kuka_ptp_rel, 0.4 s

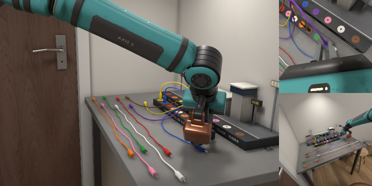R joints 17 5 110 39 58 92, 728 -83 54, 36 45 -82, 78 -63 0, 19. Camera 292 -757 342, 31 92 -25, 95 -32 1

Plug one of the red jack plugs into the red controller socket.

PTP_REL {A1 2.99, A2 -2.97, A3 -5.15, A4 -7.85, A5 9.92, A6 2.30}
